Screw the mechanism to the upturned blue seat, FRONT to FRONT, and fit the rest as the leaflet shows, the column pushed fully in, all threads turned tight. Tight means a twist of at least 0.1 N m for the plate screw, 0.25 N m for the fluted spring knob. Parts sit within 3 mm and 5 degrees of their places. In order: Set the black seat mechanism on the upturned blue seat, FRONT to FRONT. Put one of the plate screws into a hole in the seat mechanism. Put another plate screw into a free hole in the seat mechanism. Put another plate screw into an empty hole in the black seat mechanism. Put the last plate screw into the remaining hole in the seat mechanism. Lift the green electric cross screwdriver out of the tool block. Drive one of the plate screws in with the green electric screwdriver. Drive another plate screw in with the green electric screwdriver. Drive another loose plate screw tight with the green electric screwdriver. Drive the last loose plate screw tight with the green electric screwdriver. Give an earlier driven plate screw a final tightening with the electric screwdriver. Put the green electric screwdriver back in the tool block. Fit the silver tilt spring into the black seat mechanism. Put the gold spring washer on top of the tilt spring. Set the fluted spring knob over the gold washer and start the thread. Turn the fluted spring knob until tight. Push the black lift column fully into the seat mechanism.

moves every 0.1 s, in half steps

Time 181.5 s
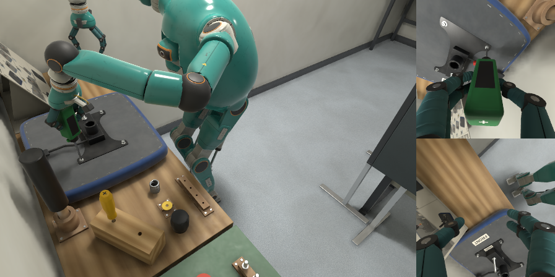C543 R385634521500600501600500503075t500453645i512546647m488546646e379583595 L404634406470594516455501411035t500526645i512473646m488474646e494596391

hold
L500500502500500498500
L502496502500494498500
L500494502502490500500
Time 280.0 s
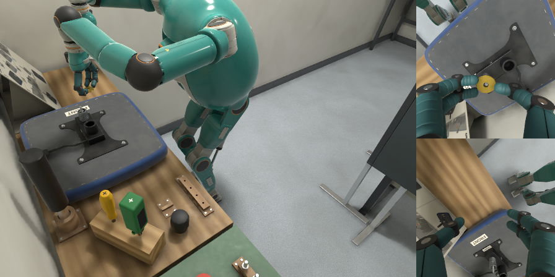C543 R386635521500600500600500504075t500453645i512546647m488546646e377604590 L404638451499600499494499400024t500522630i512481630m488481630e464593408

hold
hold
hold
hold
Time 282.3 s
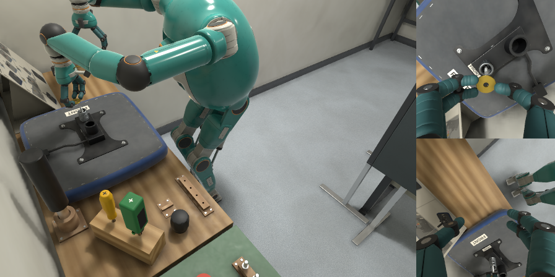C543 R387634521500600500600500504075t500453645i512546647m488546646e377604590 L390650451501600497494497400024t500522630i512481630m488481630e455599416

L516506499
L516508499
L510508498
L504508497
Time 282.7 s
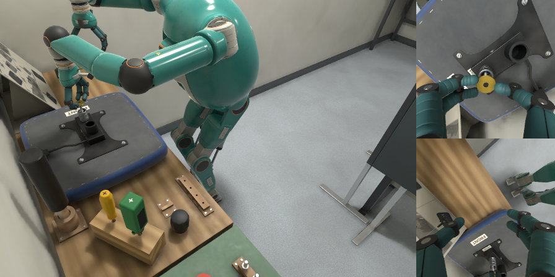C543 R387634521500600500600500504075t500453645i512546647m488546646e377604590 L393652451501600498494498400024t500522630i512481630m488481630e456600414

L502510500
L500508500
L500506500
hold
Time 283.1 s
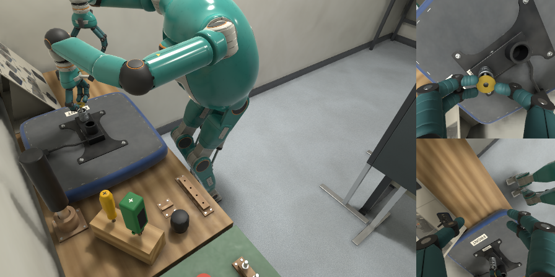C543 R387634521500600500600500504075t500453645i512546647m488546646e377604590 L393654451501600498494498400024t500522630i512481630m488481630e457601414

L500502502
hold
hold
L500502498
L498504498
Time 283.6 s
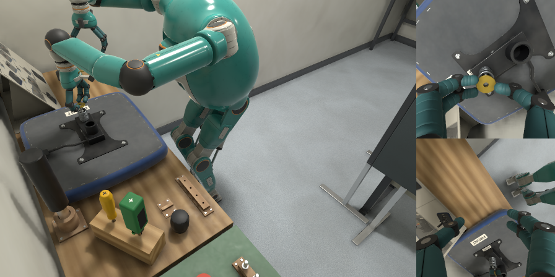C543 R387634521500600500600500504075t500453645i512546647m488546646e377604590 L393654451501600498494498400024t500522630i512481630m488481630e457601414

L498506500
L500506500
L502506500
L500504500
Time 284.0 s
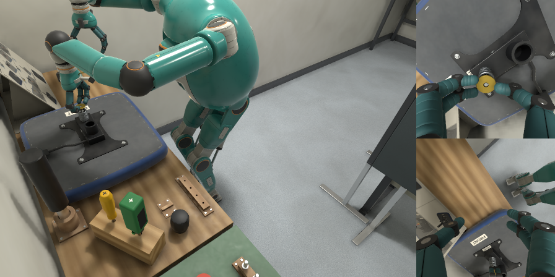C543 R387634521500600500600500504075t500453645i512546647m488546646e377604590 L393655451501600498494498400024t500522630i512481630m488481630e457602414

L500502500
hold
hold
L500504500
L500510500
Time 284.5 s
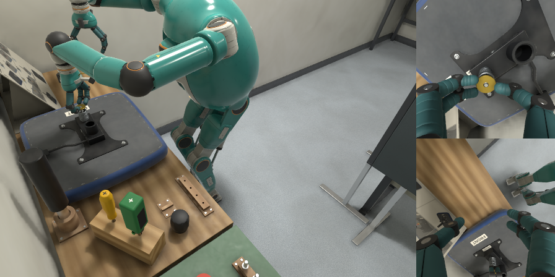C543 R387634521500600500600500504075t500453645i512546647m488546646e377604590 L393656451501600498494498400024t500522630i512481630m488481630e457602414

L500512500
L500510500
L500510500
L500508500
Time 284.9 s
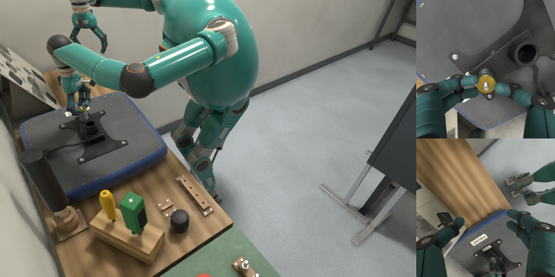C543 R387634521500600500600500504075t500453645i512546647m488546646e377604590 L393659451501600498494498400024t500522630i512481630m488481630e457603414

L500506500
L500504500
hold
hold
Lt500497498i500502499m500502499
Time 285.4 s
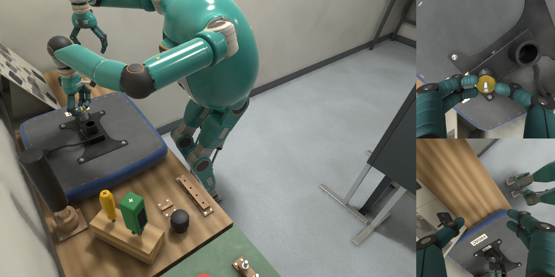C543 R387634521500600500600500504075t500453645i512546647m488546646e377604590 L393659451501600498494498400024t500522630i512481630m488481630e457604414

L500500500500502500500t500499500i500501500m500501500
Lt500501500i500499500m500499500
Lt500502500i500498500m500498500
L500490500t500504500i500496500m500496500
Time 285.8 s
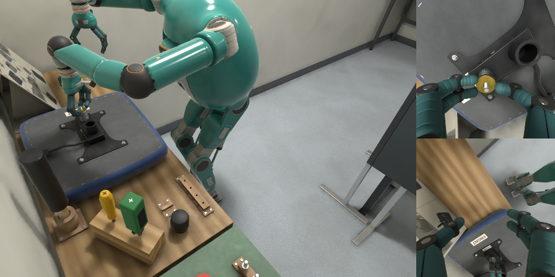C543 R387634521500600500600500504075t500453645i512546647m488546646e377604590 L393659451501600498493498400026t500523630i512480630m488480631e457604414

L500476500t500508500i500491500m500491500
L500460500500498500500i500491500m500491500
L500450500
L500450500
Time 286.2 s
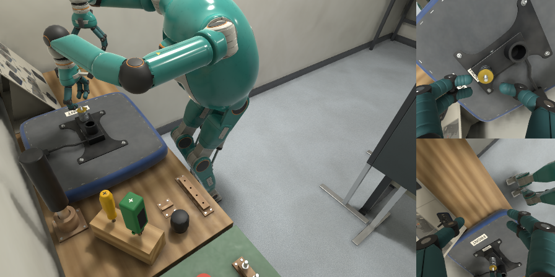C543 R387634521500600500600500504075t500453645i512546647m488546646e377604590 L393650451501600498494498400042t500530629i512471631m488471631e456600414

L500458500
L500476500
hold
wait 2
Lt500505506i500495506m500495506
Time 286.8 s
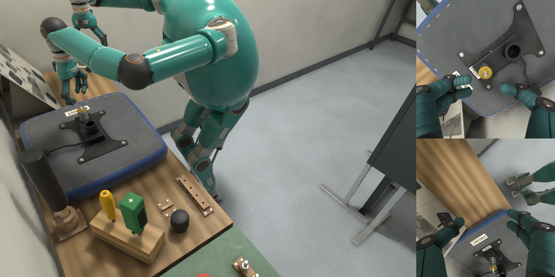C543 R387634521500600500600500504075t500453645i512546647m488546646e377604590 L393646451501600498494498400043t500531630i512471631m488471631e456597414

Lt500518514i500481514m500481514
Lt500532516i500466516m500466516
Lt500537510i500463510m500463510
hold
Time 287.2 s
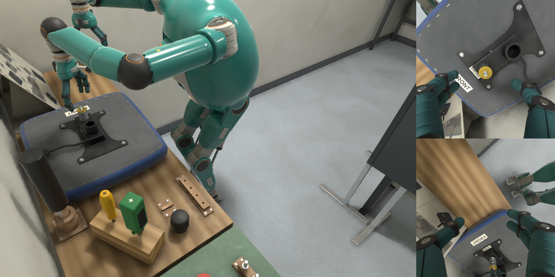C543 R387634521500600500600500504075t500453645i512546647m488546646e377604590 L393646451501600498494498400106t500561647i512438647m488438647e456597414

Lt500514499i500488499m500488499
hold
hold
L524506475t500496500i500504500m500504500
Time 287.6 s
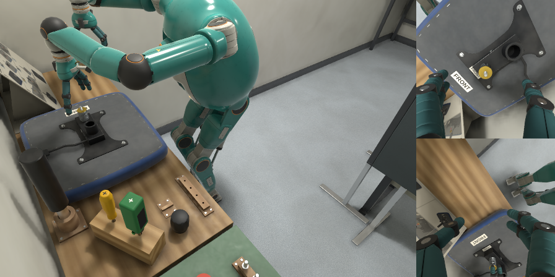C543 R387634521500600500600500504075t500453645i512546647m488546646e377604590 L393646450501600498494498400126t500575646i512426647m488426647e456597414

L550512450t500488500i500512500m500512500
L563516435502498500500i500512500m500512500
L568516430502496500500t500490499i500511499m500511499
L570516430500496500500t500493500i500511500m500511500
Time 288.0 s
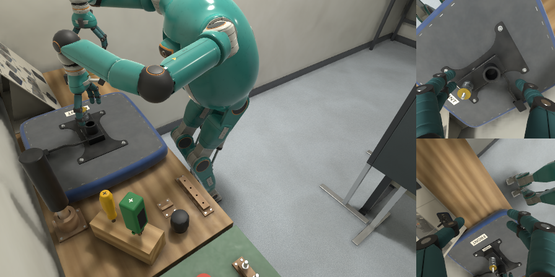C543 R387634521500600500600500504075t500453645i512546647m488546646e377604590 L408649436501600498496498400103t500561646i512441647m488441647e470599403

L570516430500496500500t500494500i500511500m500511500
L570516430500496500500t500495500i500510500m500510500
L570516430500496500500t500494500i500505500m500505500
L570516428500496500500t500493500i500504500m500504500
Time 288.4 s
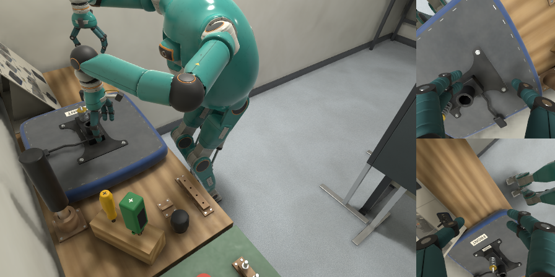C543 R387634521500600500600500504075t500453645i512546647m488546646e377604590 L423653420501600498499498400087t500555646i512451647m488451647e490598394

L568516428500496500500t500501500i500501500m500501500
L568516430502496500500t500499500i500505500m500505500
L570516430502496500500t500497500i500501500m500501500
L572516429500496500500t500498500e583470499
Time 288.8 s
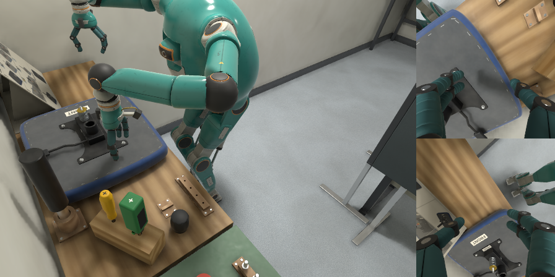C543 R387634521500600500600500504075t500453645i512546647m488546646e377604590 L439656404500600499502499400081t500552646i512454647m488454647e510595391

L570516430500496500500t500494500i500502500m500502500
L570516430500496500500t500497500i500499500m500499500
L570518430500496498500
L570514430500496500500
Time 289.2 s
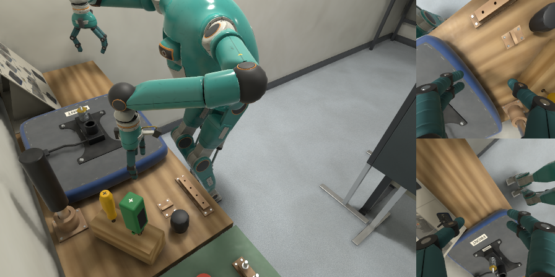C543 R387634521500600500600500504075t500453645i512546647m488546646e377604590 L455660389501600500505500400078t500549646i512453647m488453647e527589392

L570514430500496500500
L570514430500496500500
L570516430500496500500
L570516430500496500500
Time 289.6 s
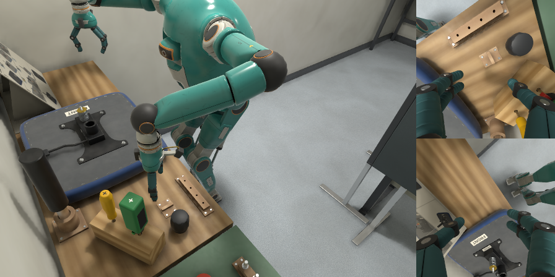C543 R387634521500600500600500504075t500453645i512546647m488546646e377604590 L471664373501600500508500400078t500549646i512453647m488453647e537582396

L569516432500496500500
L564516439498496500500
L555514447498496500500
L543514455
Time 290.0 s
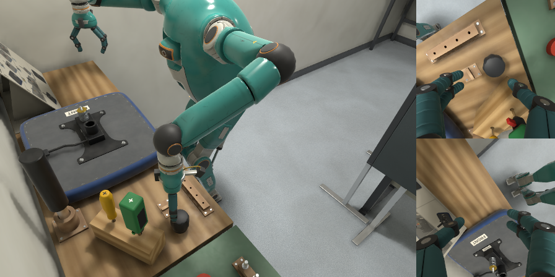C543 R387634521500600500600500504075t500453645i512546647m488546646e377604590 L485667360500600500511500401079t500549646i512453647m488453647e542579398

L535514467
L519510482
hold
hold
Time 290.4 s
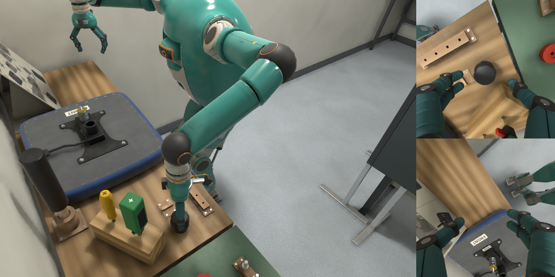C543 R387634521500600500600500504075t500453645i512546647m488546646e377604590 L488669357500600500511500401079t500549646i512453647m488453647e542579398

hold
hold
L498520500t500497500i500504500m500504500
L498540500t500496500i500505500m500505500
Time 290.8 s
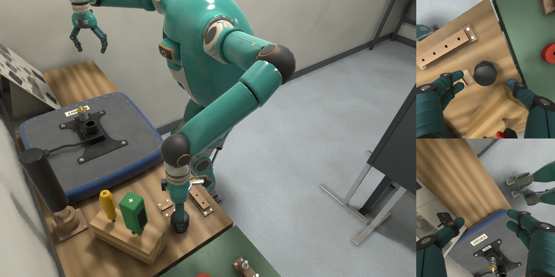C543 R387634521500600500600500504075t500453645i512546647m488546646e377604590 L488672357500600500510500401076t500547646i512454647m488455647e542580398

L498544500
L498538500t500497500i500505500m500505500
L500530500i500505500m500505500
L500522500t500498500i500505500m500505500
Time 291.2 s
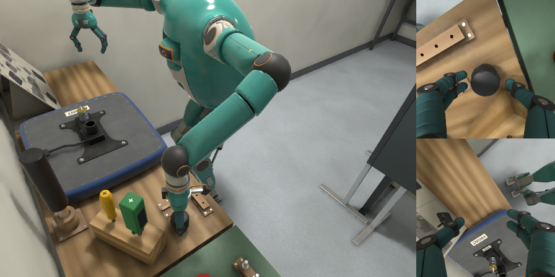C543 R387634521500600500600500504075t500453645i512546647m488546646e377604590 L488679357500600500510500401067t500544646i512460647m488460647e540584396

L500514500t500496500i500505500m500505500
L500508500t500496500i500505500m500505500
Lt500496500i500505500m500505500
Lt500495500i500505500m500505500
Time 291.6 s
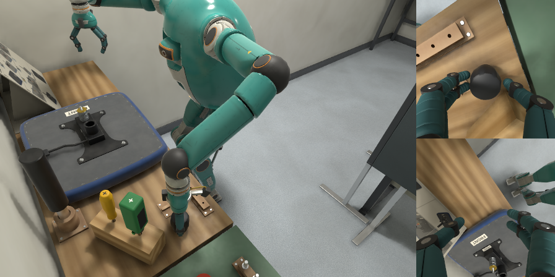C543 R387634521500600500600500504075t500453645i512546647m488546646e377604590 L487681357501600500510500401057t500540646i512466647m488466647e540585396

L500500500t500495500i500505500m500505500
Lt500495500i500505500m500505500
Lt500494500i500505500m500505500
Lt500494500i500505500m500505500
Lt500499500i500501500m500501500
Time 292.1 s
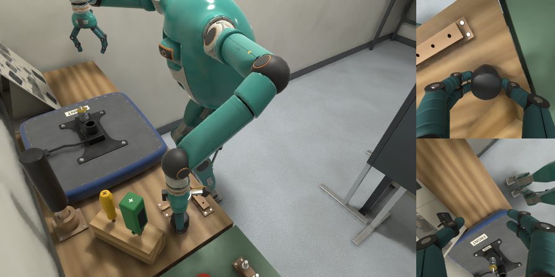C543 R387634521500600500600500504075t500453645i512546647m488546646e377604590 L488681357501600500510500401047t500534646i512471647m488471647e540585396

Lt500493498i500505499m500505499
Lt500487497i500509498m500509498
Lt500483496i500512497m500513497
L500494500i500512497
L500484500t500484496i500514497m500514497
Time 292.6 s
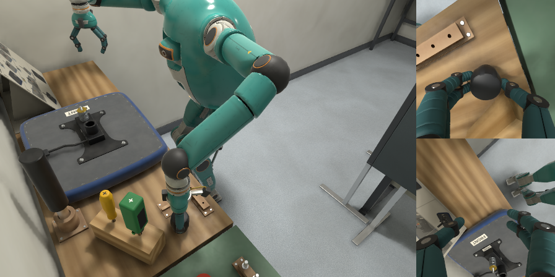C543 R387634521500600500600500504075t500453645i512546647m488546646e377604590 L488681357501600500510500401044t500532646i512471647m488471647e540585396

L500470500
L496462503
L479460520500498500500
L461464540500496500500
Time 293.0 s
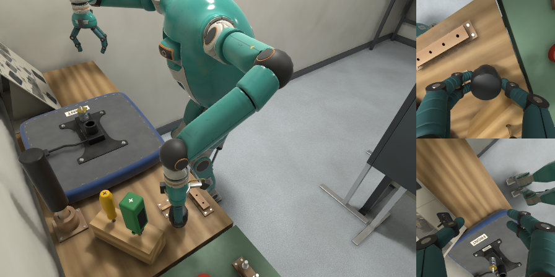C543 R387634521500600500600500504075t500453645i512546647m488546646e377604590 L486673359500600500511500401044t500532646i512472647m488472647e541582397

L445466555500494500500
L437466565502492500500
L432468570502490500500
L430470570500488500500
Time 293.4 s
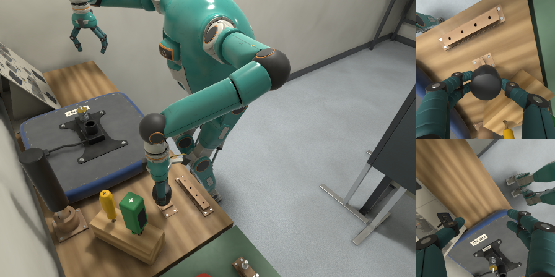C543 R387634521500600500600500504075t500453645i512546647m488546646e377604590 L472666373501600500517500401044t500532646i512472647m488472647e539582396

L430470570500488500500e463516487
L430470570500490500500e457518486
L430472570500490500500e450522485
L432472570502490500500
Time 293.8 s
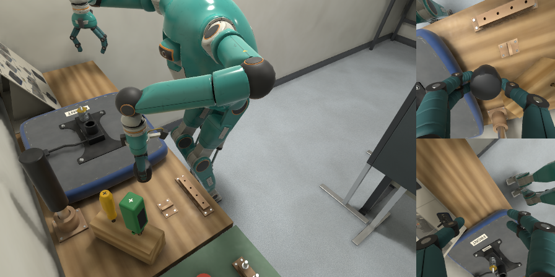C543 R387634521500600500600500504075t500453645i512546647m488546646e377604590 L456659388501600499525499403044t500532646i512472647m488472647e530587393

L430472570502488502500
L430476570500488500500
L430474570500490500500
L428474572502490500500
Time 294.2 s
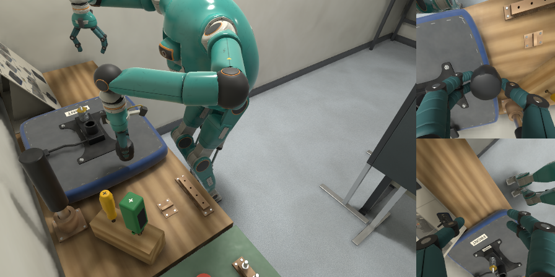C543 R387634521500600500600500504075t500453645i512546647m488546646e377604590 L440653404500600499533499406044t500532646i512472647m488472647e514593391

L430476570500490500500
L430476570500490502500e412508510
L430476572500488502500e412502517
L430476572500488500500
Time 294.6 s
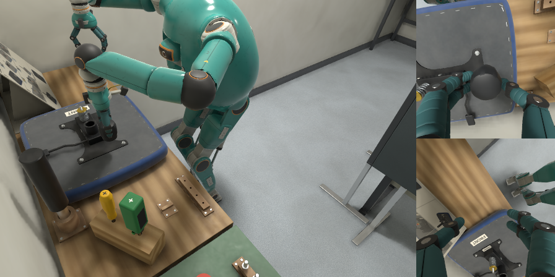C543 R387635521500600500600500504075t500453645i512546647m488546646e377604590 L425648420500600499541499409044t500532646i512472647m488472647e494595393

L428476571500490500500
L428480571502490500500
L428480571500490502500
L430482570500490502500
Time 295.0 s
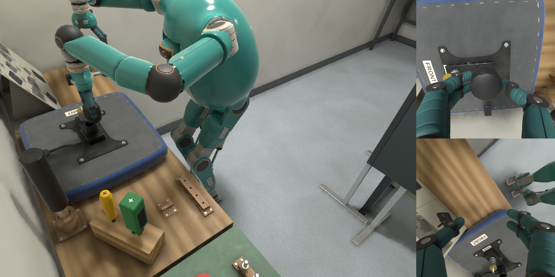C543 R387634521500600500600500504075t500453645i512546647m488546646e377604590 L408643435500600499548499413044t500532646i512472647m488472647e474596401

L437484565500490500500
L444486557500492500500
L454492547
L466498535500498502500
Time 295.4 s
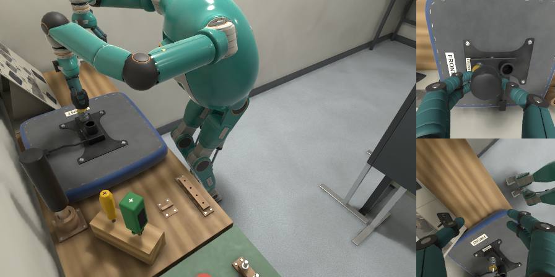C543 R387634521500600500600500504075t500453645i512546647m488546646e377604590 L396640448500600499553499415044t500532646i512472647m488472647e459594411

L481500518
hold
L500500500
hold
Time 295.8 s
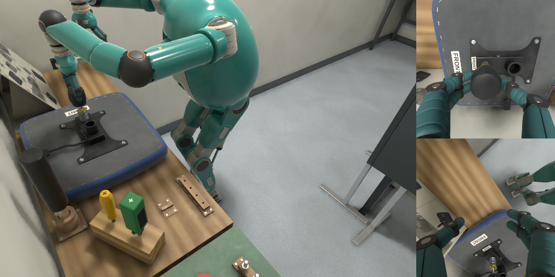C543 R387634521500600500600500504075t500453645i512546647m488546646e377604590 L393640451500600499554500416044t500532646i512472647m488472647e457594414

L500502500
L500508500
L498514500500500498500
L498518500
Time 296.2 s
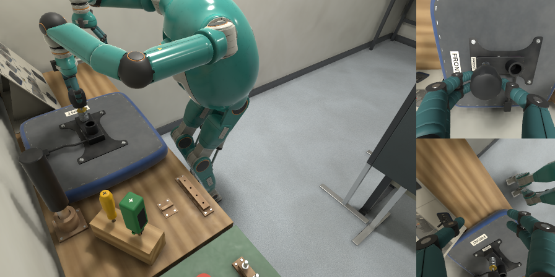C543 R387634521500600500600500504075t500453645i512546647m488546646e377604590 L393642451500600499554499416044t500532646i512472647m488472647e457595414

L500520500
L502522500
L500524500
L500524500
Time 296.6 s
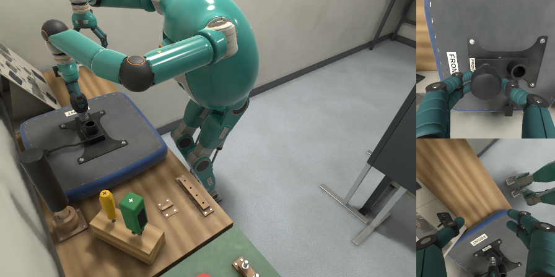C543 R387634521500600500600500504075t500453645i512546647m488546646e377604590 L393648451500600499554499416044t500532646i512472647m488472647e457598414

L500520500
L500516500
L500512502
L500508500
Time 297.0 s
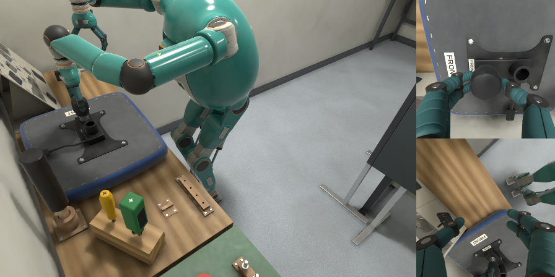C543 R387634521500600500600500504075t500453645i512546647m488546646e377604590 L393651451500600499554499416044t500532646i512472647m488472647e457600413

L500506500
L500504500
L500504500
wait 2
L500504500500544500500
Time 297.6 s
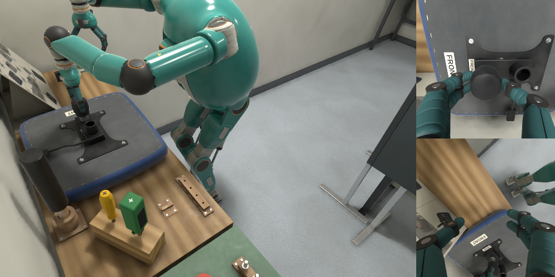C543 R387634521500600500600500504075t500453645i512546647m488546646e377604590 L393651451500600499554499416044t500532646i512472647m488472647e457600413

L500504500500590500500
L500504500498606500500
L500504500498606500500
L500504500500606498500
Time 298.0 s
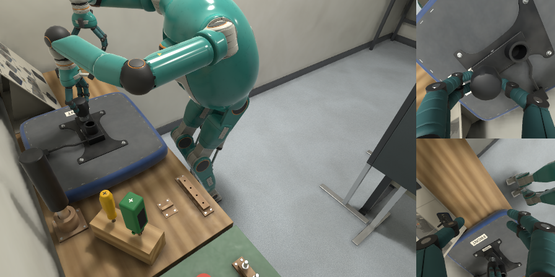C543 R387634521500600500600500504075t500453645i512546647m488546646e377604590 L393651451500600499484499401044t500533646i512472647m488472647e457600413

L500504500500606498500
L500504500500608500500
L500504500500608500500
L500504500500608500500
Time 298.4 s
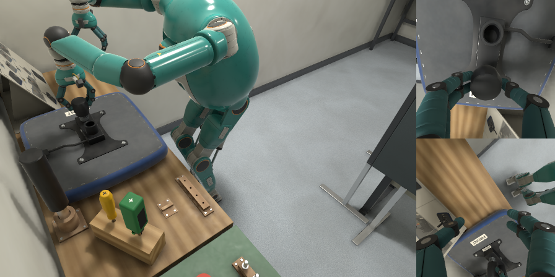C543 R387634521500600500600500504075t500453645i512546647m488546646e377604590 L393652451500600500418500443044t500532646i512472647m488472647e457600413

L500504500498608500500
L500504502498608500500
L500504502500606500500
L500504502500606500500
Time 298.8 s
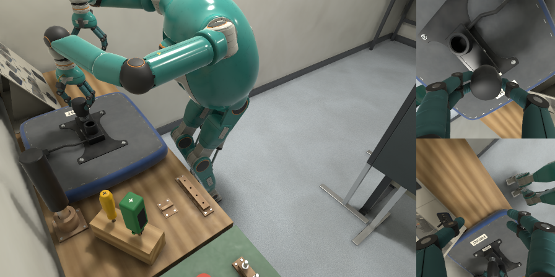C543 R387634521500600500600500504075t500453645i512546647m488546646e377604590 L393652451500600499402501520044t500533646i512472647m488472647e457600413

L500504502500608500500
L500504502500608500500
L500504502500608500500
L500504502500608500500
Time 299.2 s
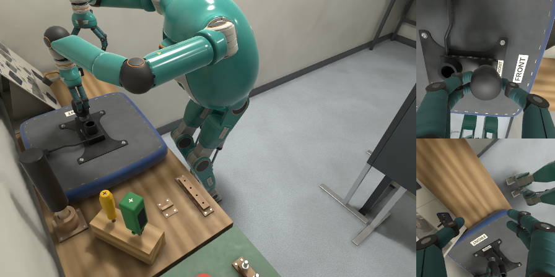C543 R387634521500600500600500504075t500453645i512546647m488546646e377604590 L393652451500600499447501585044t500532646i512472647m488472647e457599413

L500504502500608500500
L500504502500608500500
L500504502500608498500
L500504502500606498500
